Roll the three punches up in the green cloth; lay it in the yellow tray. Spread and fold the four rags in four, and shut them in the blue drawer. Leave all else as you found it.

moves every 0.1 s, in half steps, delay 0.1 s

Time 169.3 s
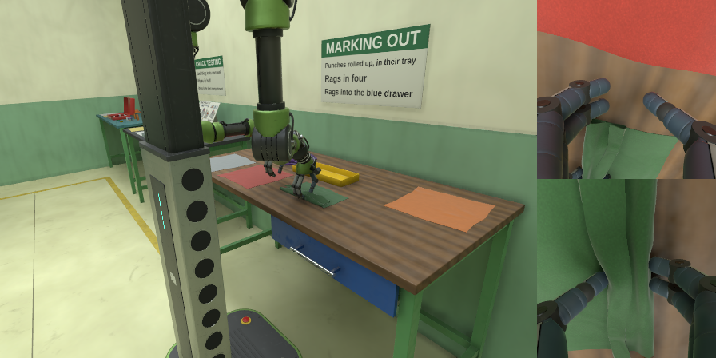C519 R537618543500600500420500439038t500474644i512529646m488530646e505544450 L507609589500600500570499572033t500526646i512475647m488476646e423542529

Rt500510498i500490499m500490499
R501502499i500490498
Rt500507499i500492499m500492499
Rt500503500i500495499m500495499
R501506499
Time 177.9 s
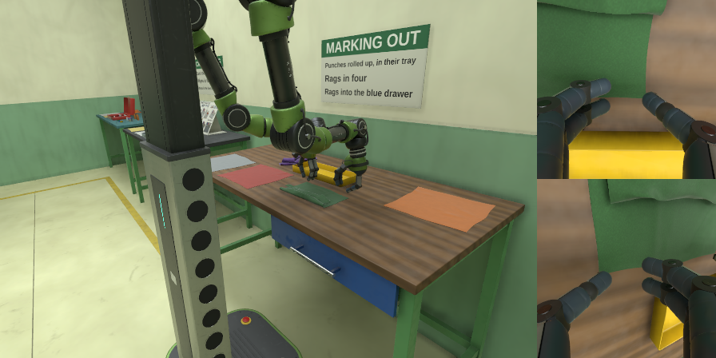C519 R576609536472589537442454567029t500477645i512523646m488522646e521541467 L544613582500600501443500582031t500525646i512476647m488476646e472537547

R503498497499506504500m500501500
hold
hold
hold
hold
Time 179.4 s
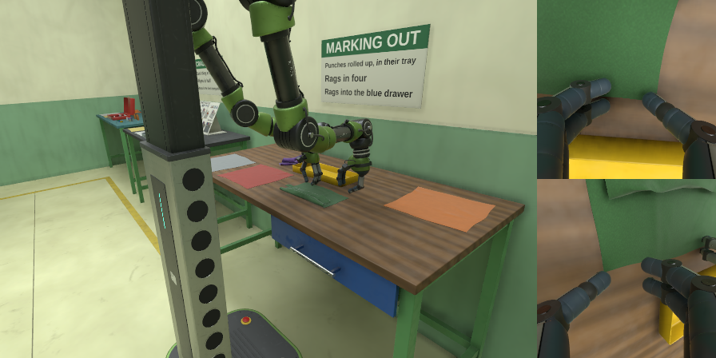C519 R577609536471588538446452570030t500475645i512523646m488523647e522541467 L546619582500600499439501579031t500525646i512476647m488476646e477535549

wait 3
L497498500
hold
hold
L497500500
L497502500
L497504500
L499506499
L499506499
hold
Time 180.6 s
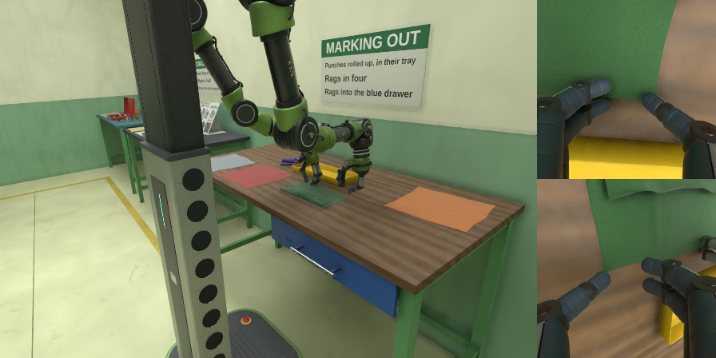C519 R577609536471588538446452570030t500475645i512523646m488523647e522541467 L546619583500600500439500579031t500524645i512476646m488476646e478534549

hold
L497504500
hold
Li500501500
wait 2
L499504499t500497500i500502500m500502500
L500504497t500492498i500506499m500506499
L501504496t500485495i500511497m500512497
L501502493t500479491i500517494m500516494
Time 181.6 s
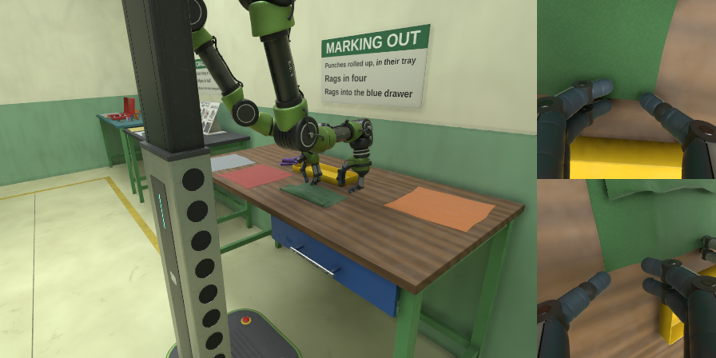C519 R577609536471588538446452570030t500475645i512523646m488523647e522541467 L546619582500600500439500579019t500517644i512481645m488481646e478534549

L501502493t500482492i500515495m500515495
L503500494t500489496i500511497
L503500494t500495499i500506499m500506499
L503500494t500496500
L503502494t500495499i500507498m500504500
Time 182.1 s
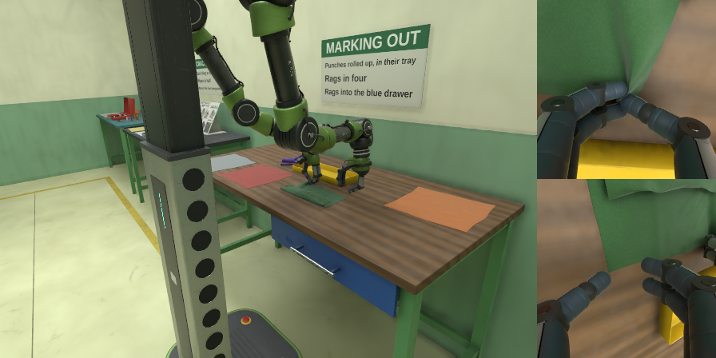C519 R577609536471588538446452570030t500475645i512523646m488523647e522541467 L547620581500600499439501579000t500503639i512492643m488495642e479534549

L501504496
L500506494t500492497i500510497m500506498
L501504493m500507498
L501504493t500491496i500510497m500507497
L501504493m500507497
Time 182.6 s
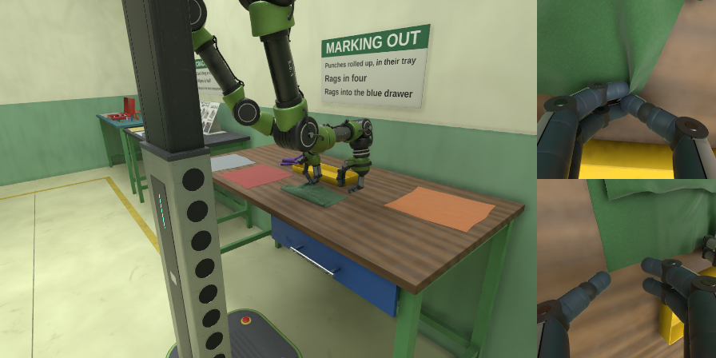C519 R577609536471588538446452570030t500475645i512523646m488523647e522541467 L548620581500600499439501579000t500503640i512493643m488496643e480533549

Lt500490495i500510496
L501504496m500507497
hold
hold
hold
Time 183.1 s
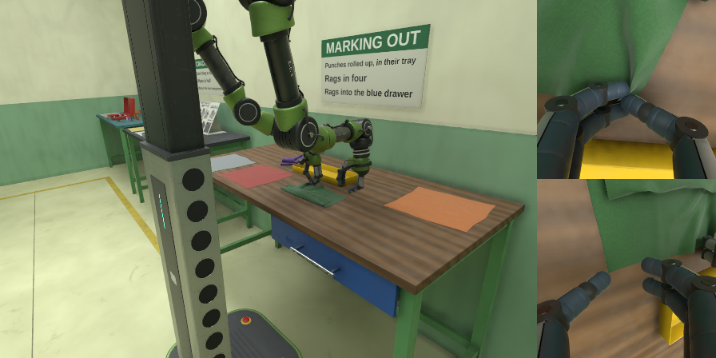C519 R577609536471588538446452570030t500475645i512523646m488523647e522541467 L549620580500600499439501579000t500503640i512494643m488497643e480533548

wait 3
L496500499
L496496499
L496490499
R497500500499500499500 L496486499497500497500t500489495i500511496
R496500504496500496500 L496486502488500492500
R495504506491500492500 L494488503479500484500m500507497
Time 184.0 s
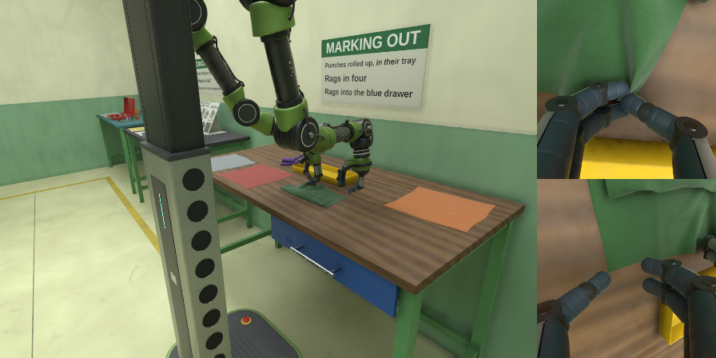C519 R577609536471588537446453570030t500475645i512523646m488523647e522541467 L548619580501600497439503579000t500503640i512493644m488497643e478534548

R493506510487500491500 L493494507471500479500i500512495
R493508513484500488500 L490498508466500475500t500489494m500508496
R492508515484500488500 L492498509465500473500
R492508515482500487500 L493498507463500472500
R493508513482500487500 L493498507463500472500
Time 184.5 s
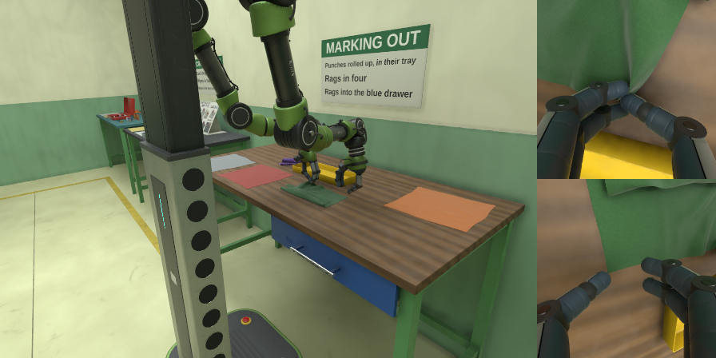C519 R576611538478593528443465574030t500475645i512523646m488523647e522540471 L548618581517596476442530576000t500503641i512493644m488497643e470538551

R495510512482500487500 L493498505465500473500
R493510510484500488500 L494500503472500477500
R492510509484500488500 L496500502479500484500
R493510507484500488500 L499498501488500489500
R493510507482500487500
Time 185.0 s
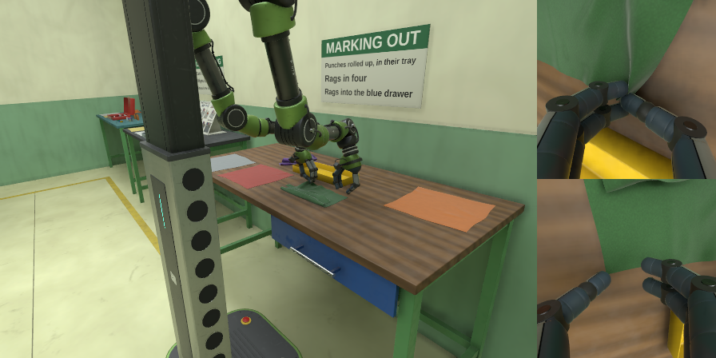C519 R575613540487598517440478577030t500475645i512523646m488523647e522539475 L547618581531586459448551568000t500503641i512493644m488497643e465539553

R495510506482500487500
R493510505482500487500
R495510506482500487500
R495510506484500488500
R496508504487500488500
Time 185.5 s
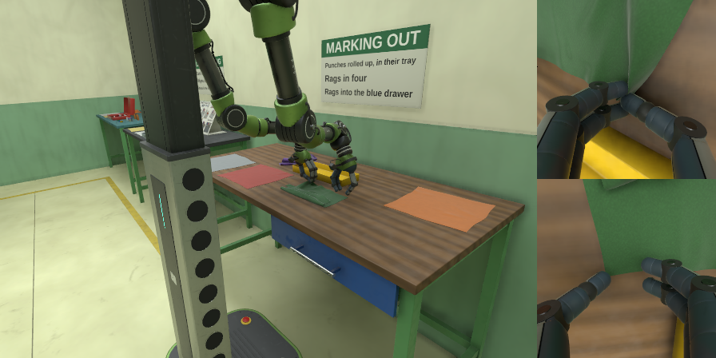C519 R574616541496600505439493579030t500475645i512523646m488523647e523538480 L547618581532585459448552568000t500503641i512493644m488497643e465539553

R494506503490500491500
hold
hold
hold
hold
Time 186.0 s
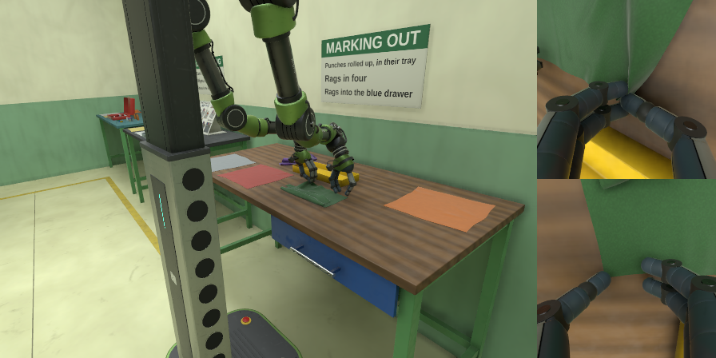C519 R574617542500600501439499579030t500475645i512523646m488523647e523537483 L547618581532585459448552568000t500503641i512493644m488497643e465539553

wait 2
R499502501
R497506503
R496510504
R496510504
R497508503
hold
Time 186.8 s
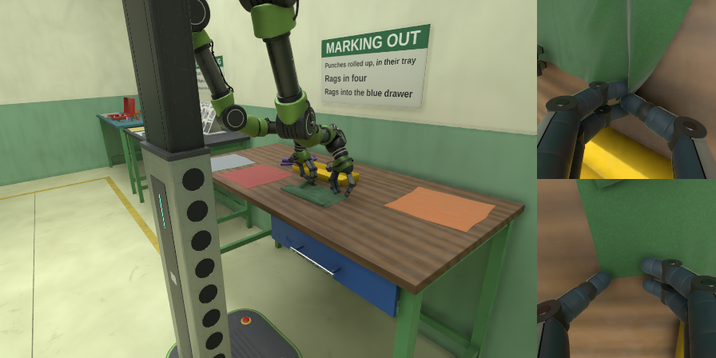C519 R574618543500600501439500579030t500475645i512523646m488523647e523536484 L547618581532585459448552568000t500503641i512493644m488497643e465539553

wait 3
R499500499
R499502499
hold
R499502499
R500504497m500499500
Rt500503499i500497499m500497499
Rt500505499i500496499m500495499
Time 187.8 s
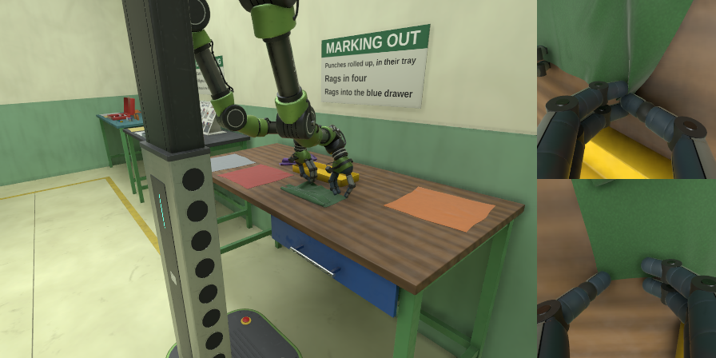C519 R574619543500600501439500579030t500476645i512523646m488523647e523536484 L547618581532585459448552568000t500503641i512493644m488497643e465539553

Rm500496499
R499502499
hold
Rt500500501
Rt500499501i500500501m500501501
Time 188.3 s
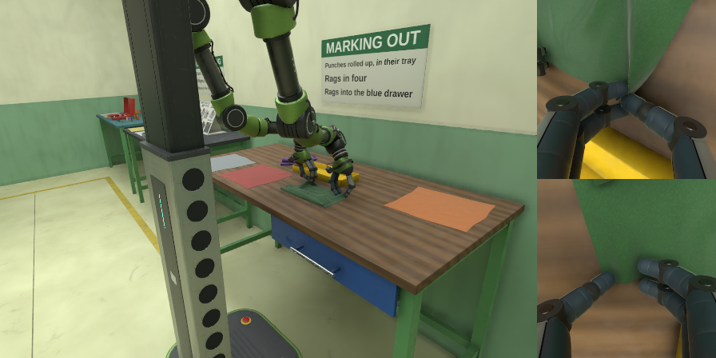C519 R574619543500600501439500579022t500480644i512519646m488519646e523536485 L547618581532585459448552568000t500503641i512493644m488497643e465539553

hold
Rt500498501i500501501
Rt500499500i500500501m500499500
hold
R496504499t500501500i500499500m500498500
Rt500505499i500497499m500496499
R496504499t500510497i500493498m500492498
R497504500t500517494i500487496m500487495
R497502500t500517493i500486495m500486495
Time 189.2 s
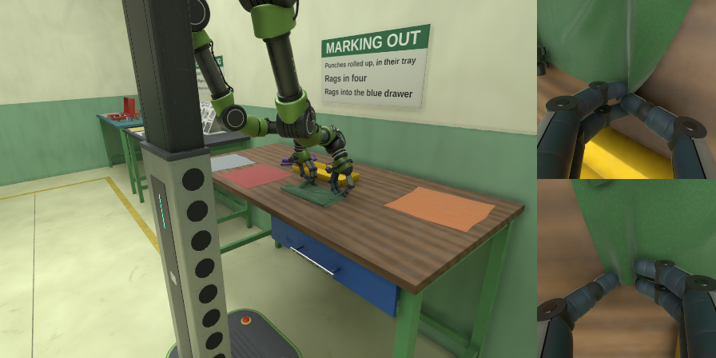C519 R573620543500600501439499579007t500489642i512513644m488512644e523536485 L547618581532585459448552568000t500503641i512493644m488497643e465539553

R497500500t500513495i500488496m500488496
R496500502t500508497i500491497m500492498
R496502502
R496504502t500508497i500490497m500495498
Rt500509497i500490497m500494498
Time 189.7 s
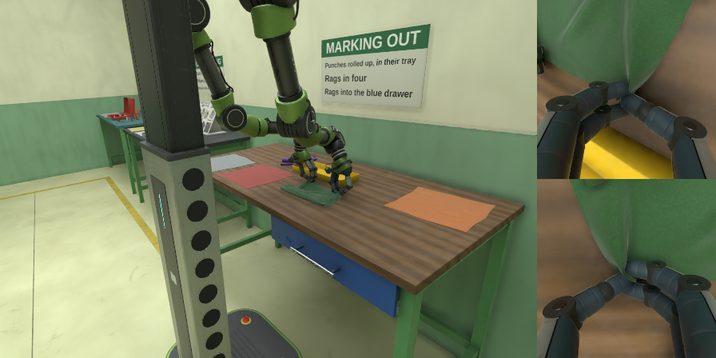C519 R573620544500600501439499579000t500496640i512507643m488503642e523536485 L547618581532585459448552568000t500503641i512493644m488497643e465539553

R497504500t500509496i500490497
R497504500t500510495i500489496m500493497
R496506502m500493497
hold
R497504500t500511495i500489496
hold
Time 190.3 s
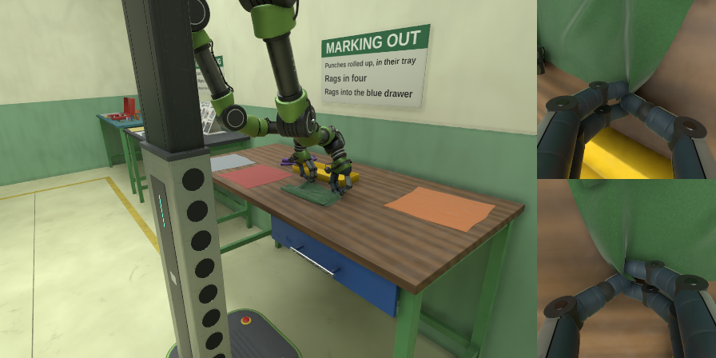C519 R573620544500600501439499579000t500496641i512507644m488502643e524535486 L547618581532585459448552568000t500503641i512493644m488497643e465539553

hold
Rm500493497
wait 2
R496496496503500503500i500488496 L496494496
R494488495507500507500 L493488493
R491478489513500509500t500512494 L490478491
R488466486519500512500m500492497 L485472486
R484462482522500512500 L481466482501500499500
R479462481525500512500t500513494i500487494m500492496 L475466480504500498500
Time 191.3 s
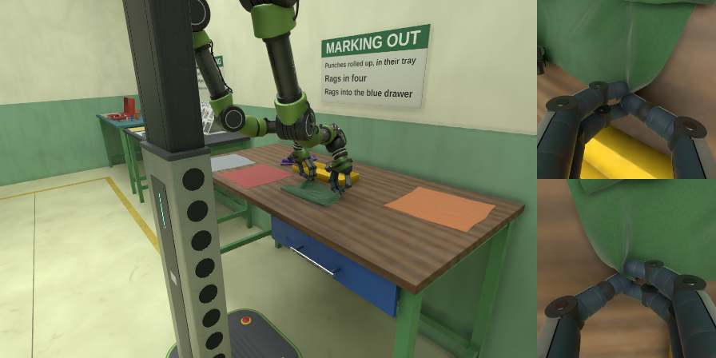C519 R571617543494600508439491579000t500496641i512507645m488502643e521538479 L546615580532585459448552568000t500503641i512493644m488497643e461540551

R478466480524500509500 L474466479507500495500
R476468478524500506500 L472468477510500495500
R475470477523498505500t500513493i500486494m500492496 L471468479510500495500
R474470479523498505500 L469470477510500495500
R472472477521498503500 L468472476510500492500
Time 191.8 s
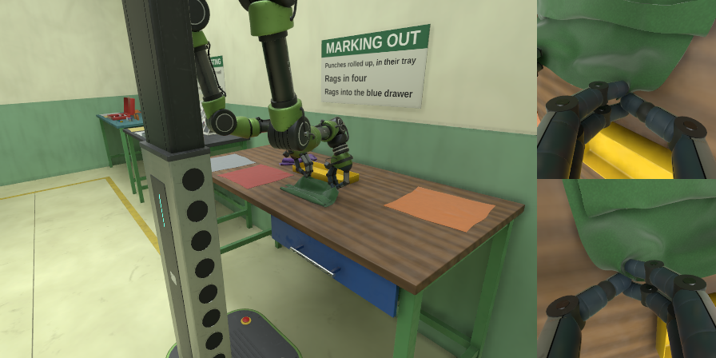C519 R567610540489597524440475576000t500496642i512507645m488502643e515542467 L541608576534587464449549571000t500503641i512493644m488497643e452542546

R472476477521498500500m500491496 L469474474511500491500
R469480474521498498500 L466478475512500490500
R468484473521498495500 L463482472512500490500
R465488473520498493500 L462486471514498488500
R465490473519498491500 L462488471515498489500
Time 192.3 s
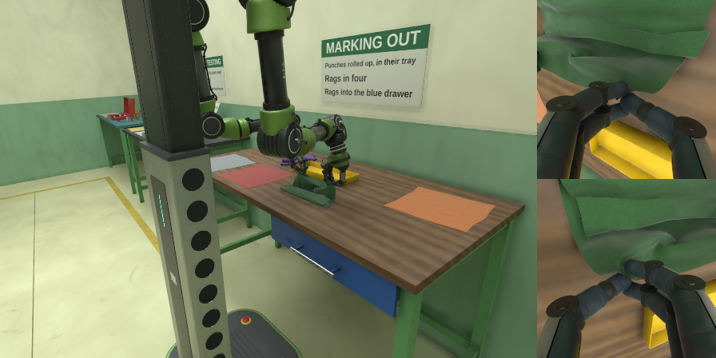C519 R561606535489592537439464570000t500496642i512507645m488501644e507544454 L535604571539587471452547574000t500503641i512493644m488497643e440544540

R465490473519498491500 L462490471516498488500
R465490473519498491500 L462490471514500488500
R471492476515498492500 L466492475512500490500
R477494481512500492500 L472492480508500491500
R484496488 L482494487505500494500
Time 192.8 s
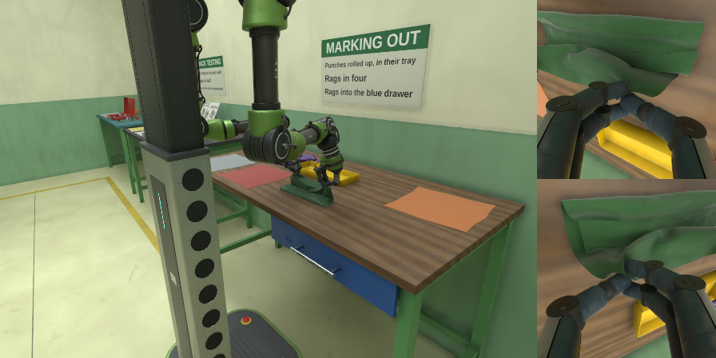C519 R555604531493588548436460565000t500496642i512507645m488501644e500543443 L528602566546587480455542578000t500503641i512493644m488497643e428543536

R491498495504500498500
hold
hold
hold
R497498494503500494500 L494500497504500496500
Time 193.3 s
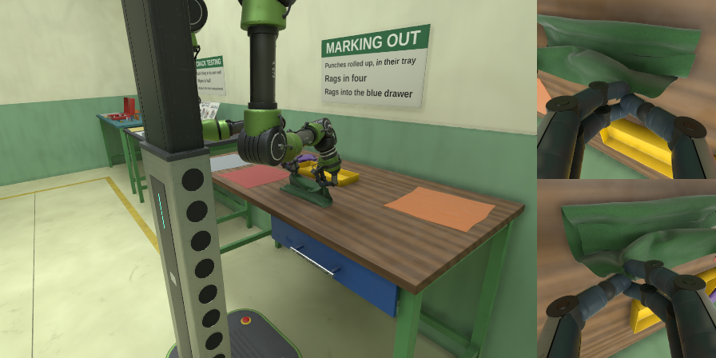C519 R554604530494586550435459564000t500496642i512507645m488501644e498543441 L527601565547586481456542579000t500503641i512493644m488497643e426543535

R494498492507500490500 L490502496510498492500
R490500488511500483500 L484502494515498487500
R487500485513502477500 L480502490520498481500
R486500482516502471500 L478502488523498478500
R485500481517502470500 L475502488524498476500
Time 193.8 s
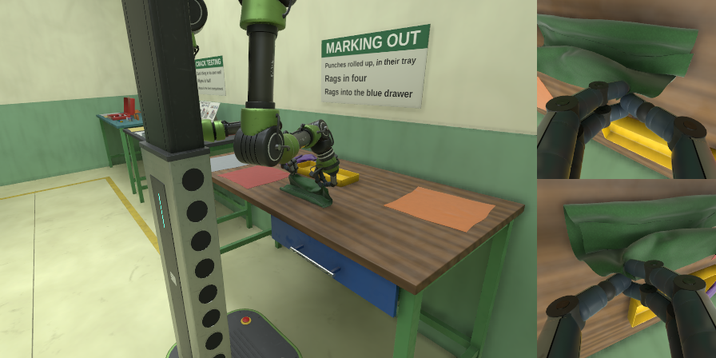C519 R553604528503584555432462562000t500496642i512507645m488501644e495541434 L525602564554584489458538582000t500503641i512493644m488497643e417541534

R485500481517502470500 L477502490524498476500t500489494
R484502482519502471500 L478504488526496475500
R485504484519502471500 L478506488524496473500
R484506485519502471500i500485493 L480510487524498473500
R484508485519504471500 L481510488523498475500
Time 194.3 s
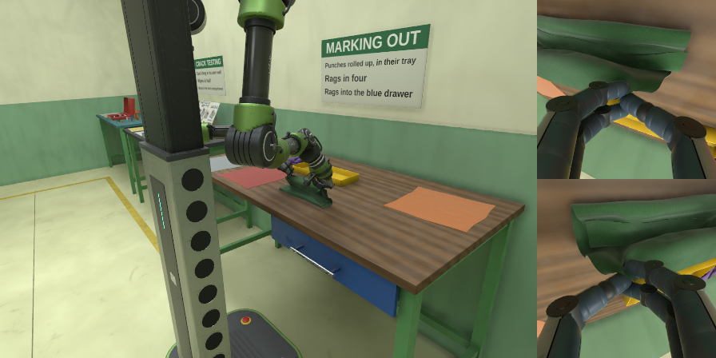C519 R551604525520574564426469559000t500496642i512507645m488501644e493538422 L521603562567574504461530587000t500502640i512493645m488497643e405538536

R484510485519504471500 L481512488523498475500i500513494
R484510485519504471500 L481512488523498475500
R485510486517504472500 L481510488523496475500
R487508488514502475500 L483510489520498478500
R490506491512502481500t500513493m500491495 L488508492516498482500
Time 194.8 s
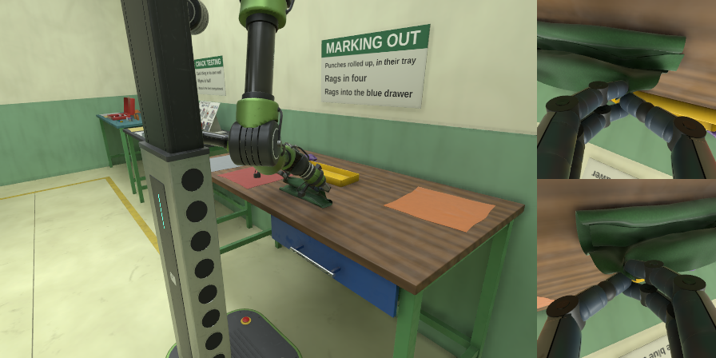C519 R548606523535560572422477558000t500496642i512507645m488501644e498536414 L517605560578561516464522591000t500502640i512493645m488497643e400536543

R494504495509502487500 L493504496
hold
R499500499
L499500499501500499500
hold
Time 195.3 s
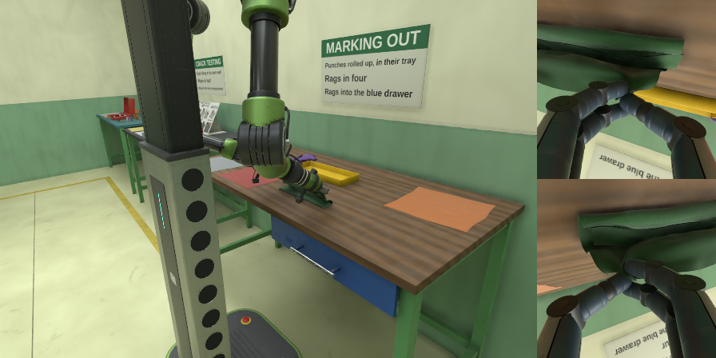C519 R547606522540554574421479557000t500496642i512507645m488501644e500536414 L516605560581555520465519592000t500502640i512493645m488497643e400536546

hold
hold
R497502497 L496502499
R494504495 L493506496
R491508492 L490510493
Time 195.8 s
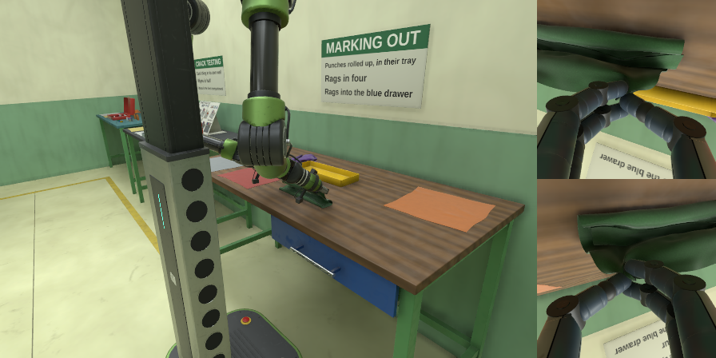C519 R547607522540554574421479557000t500496642i512507645m488501644e500536413 L516606559582554520465519592000t500502640i512493645m488497643e400536546

R488512489 L487514491
R487516488 L484516491
R485516486 L483516489
R484516488 L483518489
R484516488499500501500 L484518488499500501500
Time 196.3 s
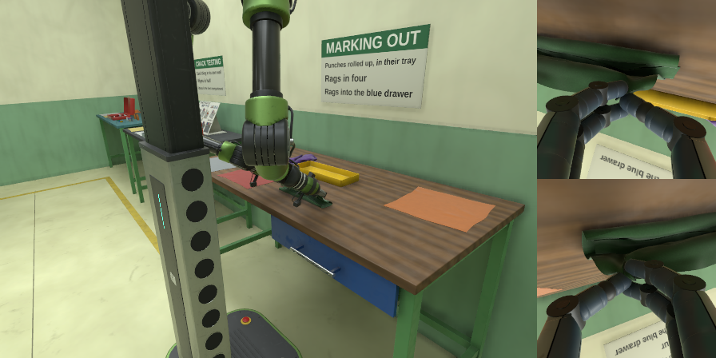C519 R544609520540554574421479557000t500496642i512507645m488501644e503535413 L513609557582554520465519592000t500502640i512493645m488497643e400535549

R487516488497500503500 L484518488497500503500
R487518488496500504500 L484520488496500504500
R488516489495500506500 L485520489496500504500
R487516491495500506500 L487520491496500504500
R490514491495500506500 L488516492496500504500
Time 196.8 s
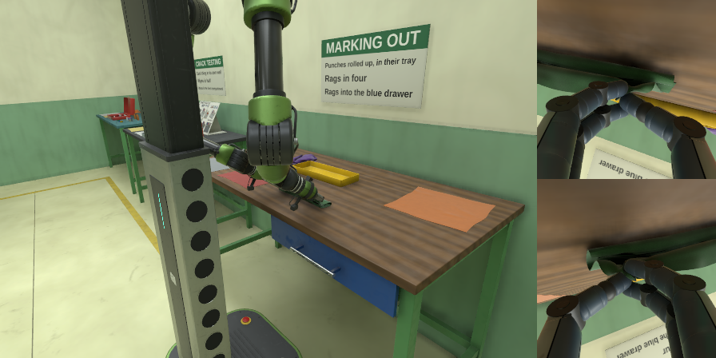C519 R542613518538557573421479558000t500496642i512507645m488501644e504535412 L511613555580557519464520591000t500502640i512493645m488497643e400535551

R491512492 L490512493497500506500
L493508496
hold
hold
hold
hold
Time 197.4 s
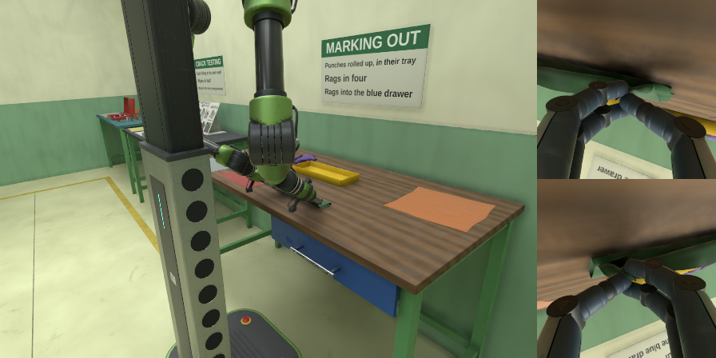C519 R541614517537559572422478558000t500496642i512507645m488501644e505535412 L509614554579559518464521591000t500502640i512493645m488497643e401535551

R497500497 L494500497
R493498493 L491500495
R490500491 L488500492
R488498489 L487500491
R485500489 L485500489
R485500489 L484500491
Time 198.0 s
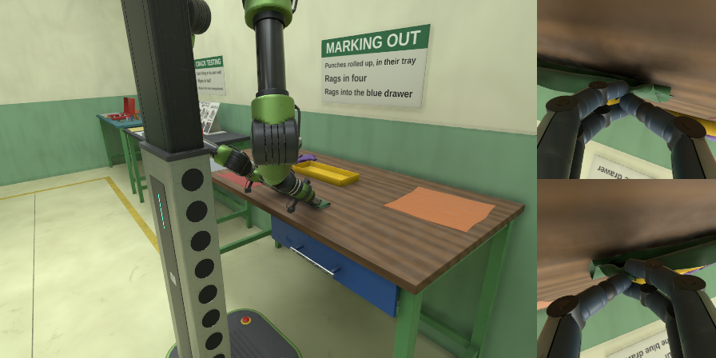C519 R539614515537559572422478558000t500496642i512507645m488501644e507535411 L508615553579559518464521591000t500502640i512493645m488497643e401535554

R485500489 L487500491
R490498491 L488498492
R493498493
hold
R497500497 L497500497
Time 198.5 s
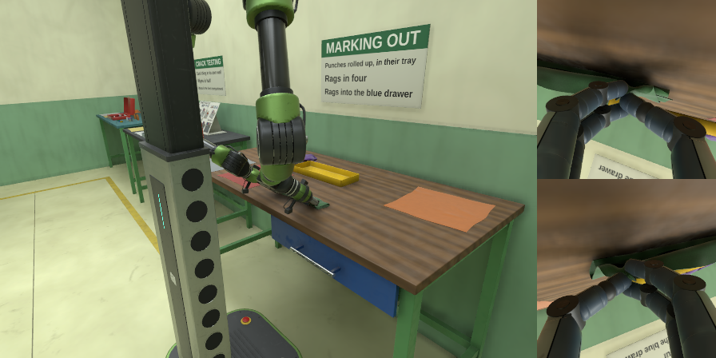C519 R537614514537559572422478558000t500496642i512507645m488501644e510534410 L506615551579559518464520591000t500502640i512493645m488497643e401534556

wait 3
Ri500485493 Lt500491496i500511495m500507497
Rt500509496i500489495m500495497 Lt500495498i500508497m500504499
R499500499t500498501i500498499m500504501 L497500500t500496499i500507497m500502499
Rt500491504i500504501m500510503 Lt500499500i500505498m500501500
R497500497t500490504i500505501m500509503 L496500499t500506503i500499500m500496501
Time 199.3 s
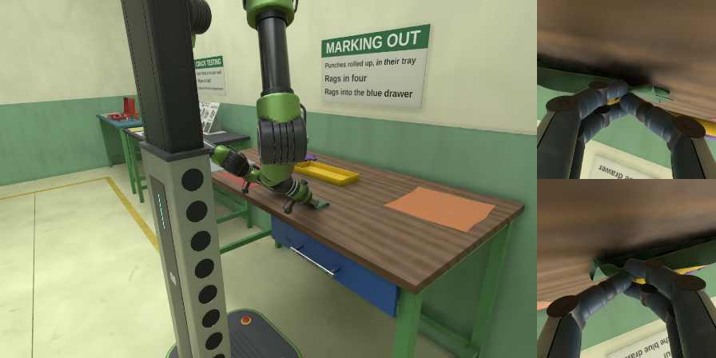C519 R537615514537559572422478558000t500495642i512508646m488504644e510534410 L505615551579559518464521591000t500502641i512492645m488496644e401534557

Rt500490503i500505501m500507502 Lt500510504i500496501m500493502
Rt500496501 Lt500511504i500495501m500493502
Rt500499500i500501500
R500500500t500499500i500502500m500503500 Lt500506501i500496501m500495501
Lt500503500
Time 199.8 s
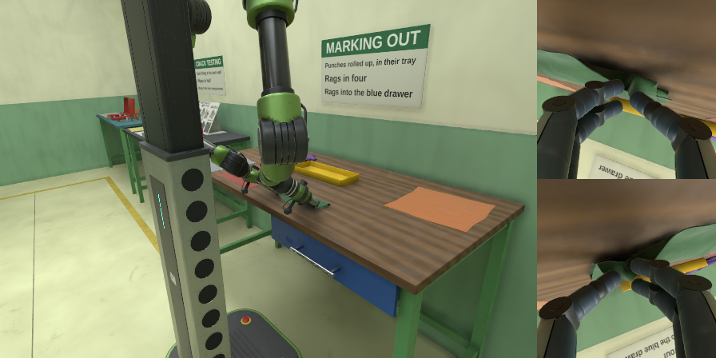C519 R536615513537559572422478558009t500486646i512513647m488512647e510534410 L505615551579559518464520591008t500513645i512488646m488489646e401534557

L499500499
R499500499
Rt500497500i500503500m500503500 Lt500503500i500497500m500497500
hold
R499500499 L499500499t500502500
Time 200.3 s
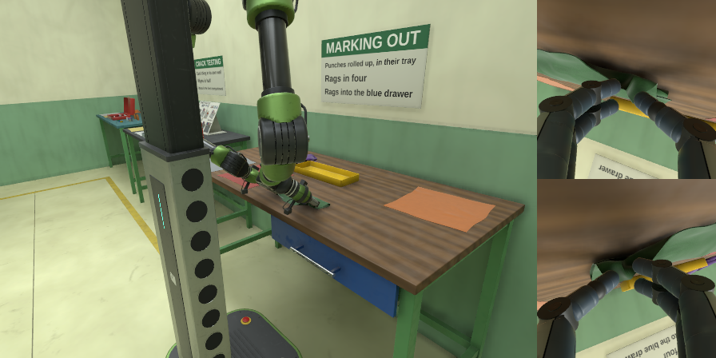C519 R536615513537559572422478558016t500483646i512516647m488516647e510534410 L505615551579559518464520591016t500518645i512484647m488484647e401534557

hold
Rt500497500i500503500m500503500 Lt500502500i500497500m500497500
R499502499 L499500499
Rt500498500
L499502499t500501500
R499498499t500498500i500502500m500502500 L497500497t500502500i500498500m500498500
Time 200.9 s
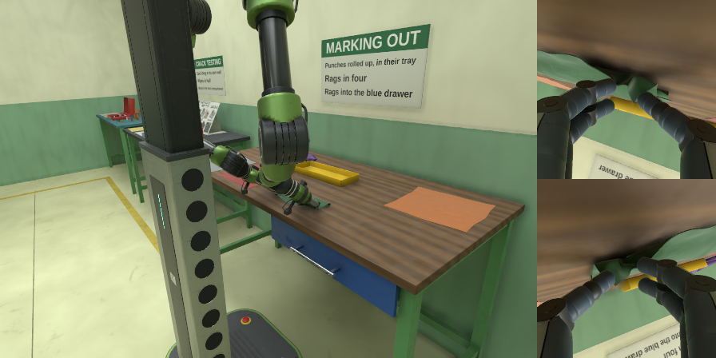C519 R536615513537559572422478558022t500479646i512519647m488519647e511534410 L505615551579559518464520591022t500520645i512481647m488481647e401534558

R494496492 L490496496
R488492484t500498500i500503500m500503500 L483492495t500503500i500497500m500498500
R485488475i500502500m500502500 L473488494m500498500
R482486470t500498500i500502500m500502500 L469486493t500502500i500498500m500498500
R482486470 L467486492
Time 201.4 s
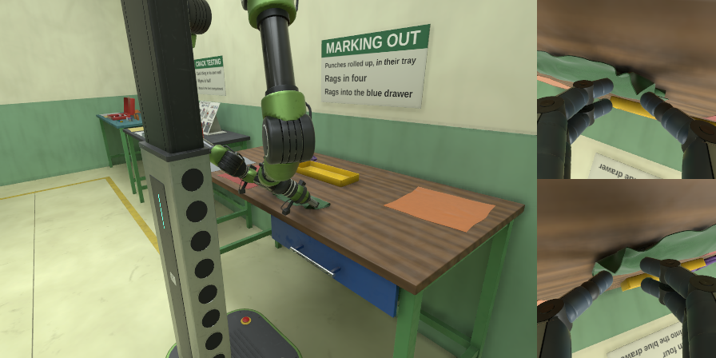C519 R534614510537559572422478558028t500477646i512522647m488522647e515532408 L501614550579559518464520591028t500523645i512478647m488478647e400533562

R482486472 L469486493
R488490481
hold
L496498499
hold
